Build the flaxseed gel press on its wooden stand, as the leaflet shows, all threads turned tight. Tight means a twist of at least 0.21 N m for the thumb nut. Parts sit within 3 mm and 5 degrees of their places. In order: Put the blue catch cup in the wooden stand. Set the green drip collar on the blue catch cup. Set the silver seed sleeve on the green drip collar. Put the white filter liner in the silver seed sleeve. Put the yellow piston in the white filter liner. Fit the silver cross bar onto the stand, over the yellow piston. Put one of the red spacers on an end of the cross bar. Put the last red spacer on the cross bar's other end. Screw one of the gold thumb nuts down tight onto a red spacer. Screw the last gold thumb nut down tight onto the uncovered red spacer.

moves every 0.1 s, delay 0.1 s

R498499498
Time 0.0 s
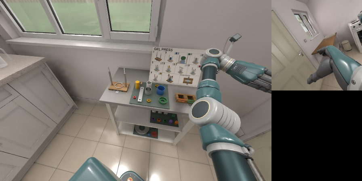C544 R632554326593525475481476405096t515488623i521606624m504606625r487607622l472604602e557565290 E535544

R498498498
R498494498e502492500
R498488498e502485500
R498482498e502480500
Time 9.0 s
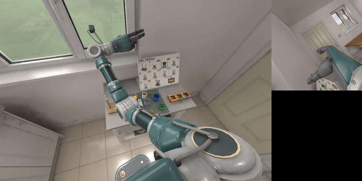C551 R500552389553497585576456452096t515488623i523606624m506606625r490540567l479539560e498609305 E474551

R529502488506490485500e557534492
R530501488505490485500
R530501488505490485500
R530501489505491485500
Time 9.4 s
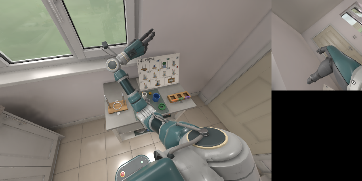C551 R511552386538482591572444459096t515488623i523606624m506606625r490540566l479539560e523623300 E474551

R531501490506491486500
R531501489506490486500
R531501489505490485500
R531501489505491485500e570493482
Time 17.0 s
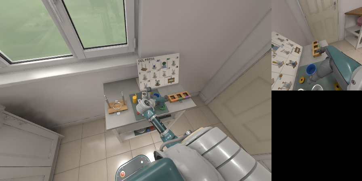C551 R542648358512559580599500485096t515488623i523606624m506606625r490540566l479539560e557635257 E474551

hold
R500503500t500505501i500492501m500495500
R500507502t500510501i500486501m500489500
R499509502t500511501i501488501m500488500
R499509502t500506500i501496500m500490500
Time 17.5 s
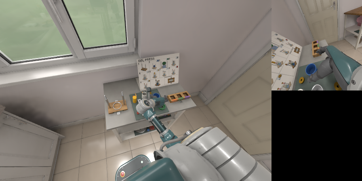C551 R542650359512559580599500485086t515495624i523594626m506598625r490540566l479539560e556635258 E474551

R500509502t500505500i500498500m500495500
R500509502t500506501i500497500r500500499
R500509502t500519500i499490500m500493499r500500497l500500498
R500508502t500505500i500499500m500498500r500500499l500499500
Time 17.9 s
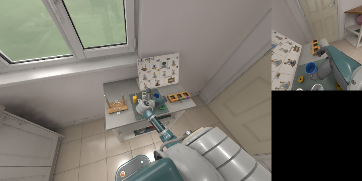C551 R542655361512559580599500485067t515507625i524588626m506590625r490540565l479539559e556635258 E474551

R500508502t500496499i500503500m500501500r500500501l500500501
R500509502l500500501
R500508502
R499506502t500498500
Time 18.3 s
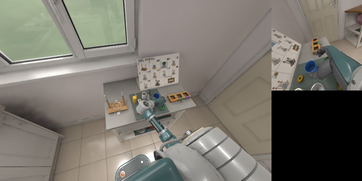C551 R543659362512559580599500485072t515504624i524591626m506591625r490540566l479539560e555635258 E474551

hold
hold
R500499499
hold
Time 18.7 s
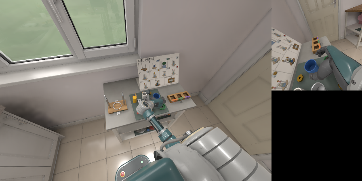C551 R542660363512559580599500485073t515503624i524591626m506591625r490540566l479539560e555635259 E474551

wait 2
R500508506e501499508
R501516514
R502518515
R502515511t500504500i500498500m500497500
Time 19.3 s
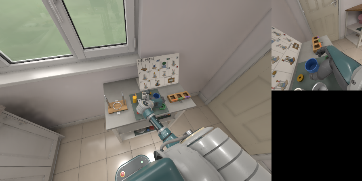C551 R543665367512559580599500485073t515503624i524591626m506591625r490540566l479539560e554635263 E474551

R501512506501500500500t500505500i500496500m500495500
R500508503m500496500
R499504500t500503500i500500499m500499500
Rt500509500i500497500m500496500r500500498l500500499
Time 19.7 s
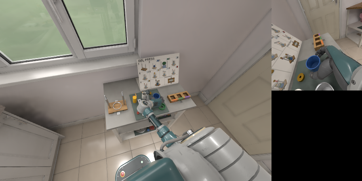C551 R543669370512558581599500485065t515507624i524587625m506587625r490540566l479539560e552635264 E474551

Rt499500500i500499500m500499500r500500499l501500500
R500499499t500501500i500497500m500498500r500500501
Rt500504500i500495500m500495500r500500501
Rt500504500
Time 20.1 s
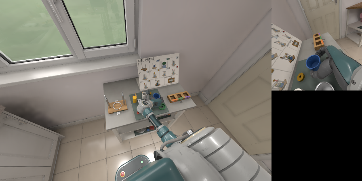C551 R543670370512558580599500485060t515510624i524585625m506585625r490540566l479539560e552635264 E474551

Rt500504500i500495500m500495500
Ri500499500m500499500
Rt501510499i500496500m500497499r500500498l500500498
Rt501517498i499493500m500494499r500500497
Rt501518497i499492499m500492498r500500497l500500497
R500498499t501518497i499490499m500491498r500500497
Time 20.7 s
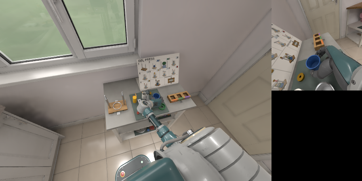C551 R543670370512558580599500485053t515514624i524583626m506581625r490540564l479539558e552635264 E474551

R500493499r500500497l501501497
R500486499t502517498r500500497
R500478498r500500497l501501498
R499474498r500501497l500500498e505498503
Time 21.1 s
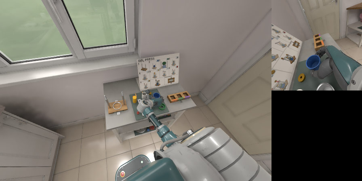C551 R544666370512558580599500485053t515514624i523582625m506581625r490540560l479540555e553635264 E474551

R499475499e505498504
R499479500r500501498l500500498e503498504
R500485499
R500491499
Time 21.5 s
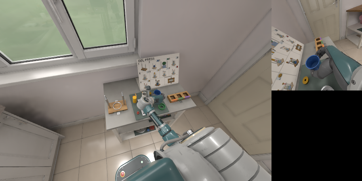C551 R543656370512558580599500485052t515514624i523582625m506580625r490541558l479540552e554635265 E474551

Rr499501499l500501499
R499498499
hold
Rr500501499
R498499498
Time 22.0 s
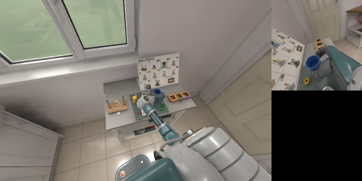C551 R543655370512558580599500485052t515514624i523582625m506580625r490542556l478541551e554635265 E474551

R490497493500499500500
R479495488500498500500
R468494483500497500500
R460493479501497500500e485504493
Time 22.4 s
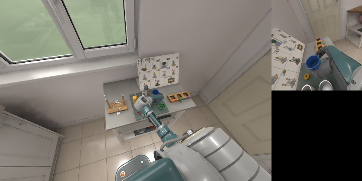C551 R535653365510558581599500487052t515514624i523582625m506580625r490542556l478541551e551636263 E474551

R455492476501496500500e483504493
R454491476501496500500e481504493
R455492476500496500500e479503493
R455492476500496500500e478503493
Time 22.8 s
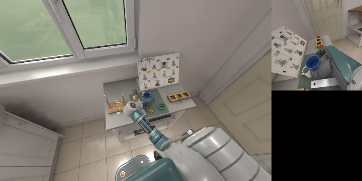C551 R515650355505558581600500493052t515514624i523582625m506580625r490542556l478541551e542637260 E474551

R454492476501495500500e477502493
R454492477501495500500e476501494
R454492476501496500500e475500495
R454492476501496500500e475500497
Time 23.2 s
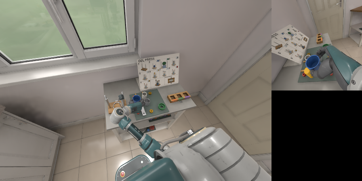C551 R495647345500557582600500500052t515514624i523582625m506580625r490542556l478541551e532638257 E474551

R454493478500495500500e478499504
R453496481500495500500e482497517
R454506491501495500500e483495524
R456516502501494500500e483494530
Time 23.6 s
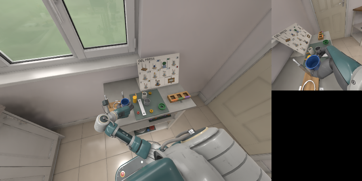C551 R475646338495556582600500507052t515514624i523582625m506580625r490542556l478541551e523637263 E474551

R463525514500494501500e486493532
R473530522500495501500e487492528
R481528523500496500500e489492522
R487523519499497500500e491493517
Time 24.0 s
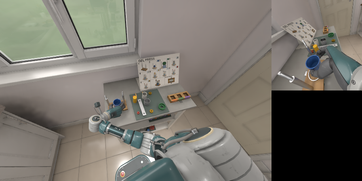C551 R462658346489556582599500513052t515514624i523582625m506580625r490542556l478541551e517633274 E474551

R492515512499498501500e495495512
R496507506500498501500e499497509
R499503502500499500500e500498505
Re500499502
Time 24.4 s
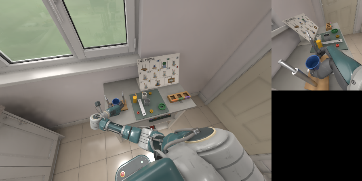C551 R459663350487556582599501516052t515514624i523582625m506580625r490542556l478541551e516632278 E474551

hold
hold
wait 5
R501503498
R502506497
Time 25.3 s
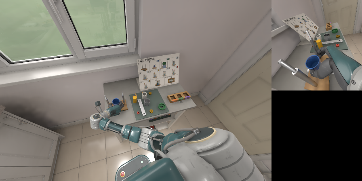C551 R460663350487556582599501516052t515514624i523582625m506580625r490542556l478541551e516632278 E474551

R501507498
R500507499
R500506499
R500505498500500499500t501513499i500492500m500495500
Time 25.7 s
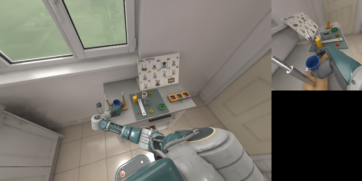C551 R460667350487556582599501516052t515514624i523582625m506580625r490542556l478541551e516632277 E474551

R500503498t500504500i500497500m500498500
Rt500499500i500501500m500501500
Rt500499500i500502500m500501500
Rt500499500i500502500m500502500
Rt500498500i500502500m500503500
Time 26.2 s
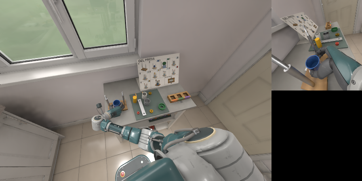C551 R460668350487556582599500516057t515511624i524585626m506582625r490542556l478541551e516632277 E474551

Rt500494500i500504500m500505500r500499501l500499501
Rt500495500i500502500r500497503l501498503
Rr500498506l500498505
hold
Rr500500503l500500502
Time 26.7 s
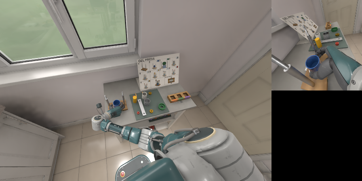C551 R460668350487556582599500516065t515507625i524587626m506586625r490540561l478539555e516632277 E474551

Rr500500502l501500502
Rr500500502
Rr500500502
Rr500500502l500500502
R500498497r500500502
R501493488
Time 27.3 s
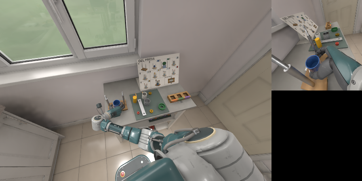C551 R460668350487556582599500516065t515506624i524587626m506586625r490540565l479539558e516632277 E474551

R504489478e508506485
R513486472e514510473
R524485473e522511467
R539491483500500500500e535509475
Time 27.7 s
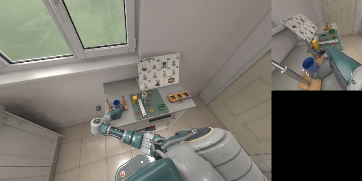C551 R466662339487557581599500516065t515506624i524587626m506586625r490540566l478539559e522636267 E474551

R550498494t500497500i500503500m500504500e546506486
R556500499499500500500i500504500m500505500e550502491
R556500499t500497500
R555500498e544497478
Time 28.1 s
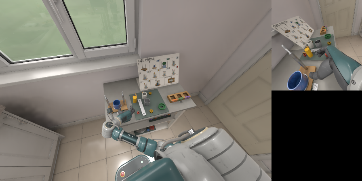C551 R486661338486558580599501516071t515504625i524590626m506590625r490540566l478539559e544637261 E474551

R554500498499501499500e535496464
R554500498e530494459
R555500498e536490469
R556500498500500500500e543485482
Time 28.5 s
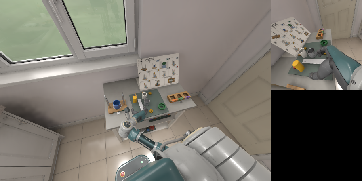C551 R510661338487559580599500516073t515503625i524591626m506591625r490540566l478539559e559634247 E474551

R556500499499500500500e546481489
R555501499e545478491
R554501499499501499500e541476489
R552502500e527479480
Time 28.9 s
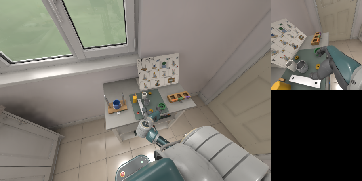C551 R534661338486560579599500517073t515503625i524591626m506591625r490540566l478539559e578625242 E474551

R548504503499501500500e513485473
R537510507e503493480
R525513511499500500500e494502490
R512512511499500499500e492505497
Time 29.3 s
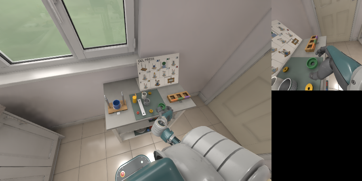C551 R554665341486561578599501517073t515503625i524591626m506591625r490540566l478539559e581621234 E474551

R503508507
R499504503
hold
hold
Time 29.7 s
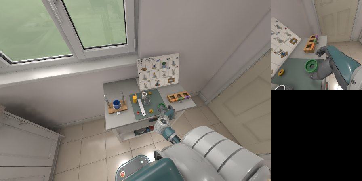C551 R555668343487562578599500516073t515503625i524591626m506591625r490540566l478539559e579623234 E474551

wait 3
R499500500
R498500501
hold
hold
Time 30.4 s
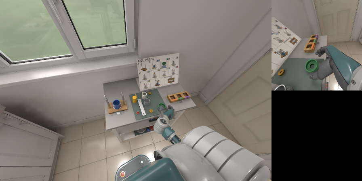C551 R555668343487562578599500516073t515503625i524591626m506591625r490540566l478539559e579623234 E474551

hold
R498506506
R496512512
R496514512499500500500
R497513509t500502500i500498500m500497500
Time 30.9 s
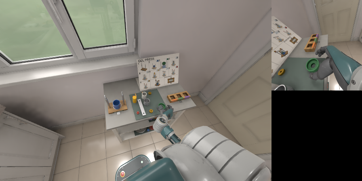C551 R554671347487562578599500516073t515503625i524591626m506591625r490540566l478539559e576625238 E474551

R498511505t500504500i500496500m500495500
R499507502i500496500
R499503500t500505500i500498500m500498500
Rt500501500i500499500
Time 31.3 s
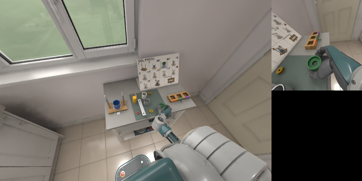C551 R554675349487562577599500516065t515507625i524587626m506587625r490540566l478539559e575626239 E474551

Rt500505500i500497500m500497500
Rt500501500i500498500m500498500
Rt500504500i500496500m500495500
Rt500504500i500495500m500495500
Rm500495500
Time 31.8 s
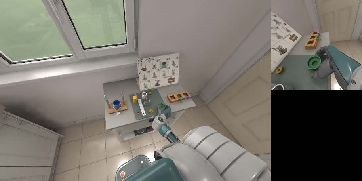C551 R553675349487562577599500516056t515511625i524583626m506582625r490540566l478539559e575626239 E474551

Rt500499500i500500499m500495500
Rt500504500i500498500m500499500
Rt501512499i499495500m500497499r500501498l501501498
Rt501519498i499492500m500494499r500500497
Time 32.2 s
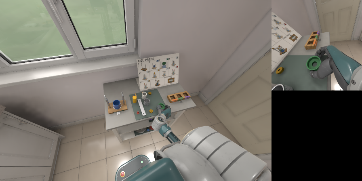C551 R553675349487562577599500516054t515512625i524582625m506580625r490540565l479539559e575626239 E474551

R500496500m500493498r500500497l501500497e504499502
R500490500t501518497i499490499m500491498r500500497l500500498e506498502
R500483499i499489499m500490498r500500497l500500498e506496500
R499476499r500500497l500500498e507495499
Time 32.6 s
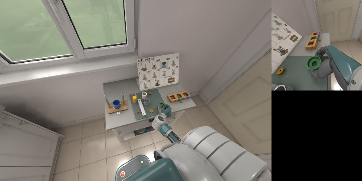C551 R554671349487562577599500516052t515513624i524582625m506580625r490540561l479540556e576625239 E474551

R499474500r500500497l501501498e507496500
R500477500e506497501
R500483500m500492499r500501497l500501498e505497501
R499489500e503498501
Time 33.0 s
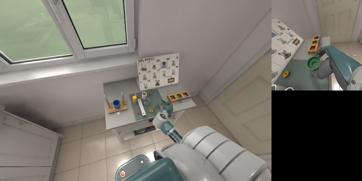C551 R554662349487563577599500516052t515513624i524581625m506580625r490540558l479541553e579624239 E474551

R499494499
Rr499501499l500501499
hold
hold
R488499499m500491498r500502499l500500499
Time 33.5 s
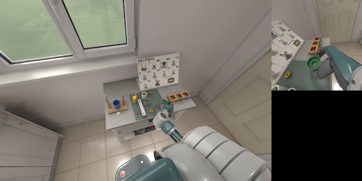C551 R554660349487562577599500516052t515513624i524581625m506580625r490542557l478542552e579624239 E474551

R475497497
R462496496e478513506
R454495495e473515508
R450495495e467516508
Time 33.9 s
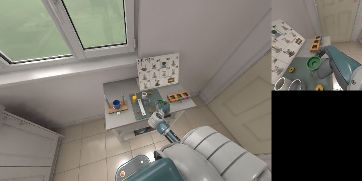C551 R539659347487562577599500516052t515513624i524581625m506580625r490543556l478542551e570629241 E474551

R449495494e464516508
R448495494e465513511
R448494494e472510520
R449494495499500500500e472508521
